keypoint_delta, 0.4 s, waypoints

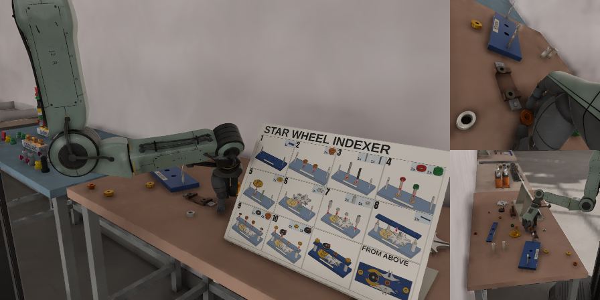R -15 441 957, 0 100 0, 1 0 100, 21, tips 22 28 129, 22 85 131, 8 52 89, -14 49 79. Base. Camera 442, 0 27 96, 100 1 0

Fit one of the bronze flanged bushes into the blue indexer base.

R499491499502500506502499497t500500500i500500499m500500501r500500500
